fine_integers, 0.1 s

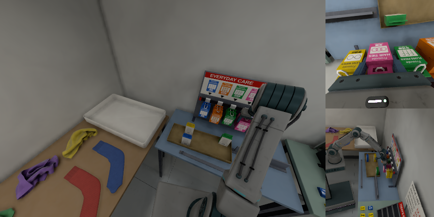R 626 -285 210, 23 -6 -97, 24 97 0, 65. Base. Camera 5 166 816, 72 14 -68, 20 -98 0
62563,-28472,20984,3553,28828,-486,6462,0,0,0

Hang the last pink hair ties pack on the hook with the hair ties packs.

62542,-28478,21005,3554,28820,-486,6089,4,0,-1
